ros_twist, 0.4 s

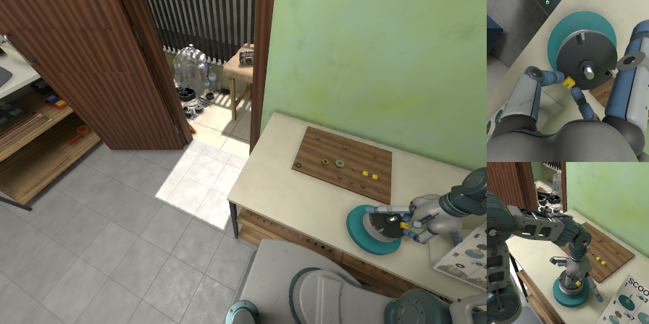R 379 -222 929, 0 -3 -100, 100 4 0, 25, tips 0 -22 157, 123 0 140, 0 22 157, -123 0 139. Base. Camera 5 192 1542, 51 23 -83, 41 -91 0

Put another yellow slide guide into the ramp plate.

twist: {linear: {x: 0.106, y: 0.023, z: 0.041}, angular: {x: 0.02, y: 0.00, z: -0.02}}
gripper: {position: 0.030}
thumb: {thumb_x: 0.000, thumb_y: 0.000, thumb_z: 0.000}
index: {index_x: 0.002, index_y: 0.000, index_z: -0.004}
middle: {middle_x: 0.000, middle_y: 0.000, middle_z: 0.000}
ring: {ring_x: -0.003, ring_y: 0.000, ring_z: -0.002}
cmd_vel: {linear: {x: 0.000, y: 0.000}, angular: {z: 0.000}}
